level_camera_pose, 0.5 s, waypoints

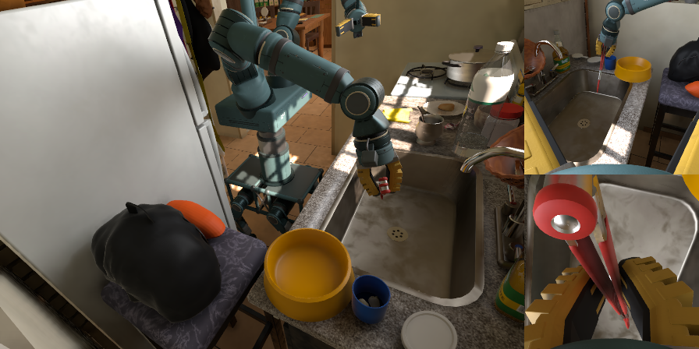R 201 404 454, 20 94 -28, -96 25 16, 11. L 305 196 1061, -22 8 -97, -96 14 23, 87. Camera 1405, -9 59 80, 99 15 0
R550601364520594472404525516011 L576549515478508403404514523087

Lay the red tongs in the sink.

R561640395533593515414523546009
